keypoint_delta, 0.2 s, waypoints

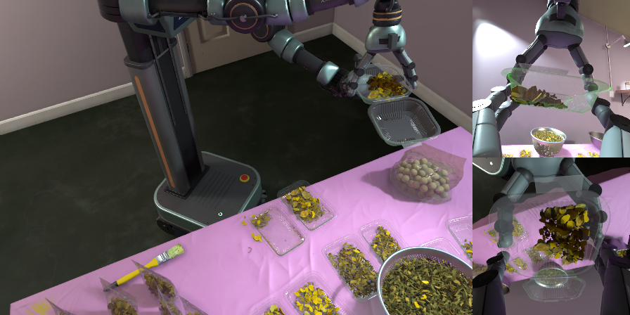R 302 553 759, 3 97 -25, 99 0 11, 126, tips 0 -75 145, 12 75 146, -12 74 146. L 299 571 790, 14 -53 -84, -99 -8 -11, 105, tips 0 65 146, 12 -60 147, -12 -54 147. Camera 1613, -7 71 70, 100 10 0

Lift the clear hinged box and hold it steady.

R500500500509501501491500499t500511504i500491503m500489504 L500500500515500501486499498t500489502i500508501m500505501
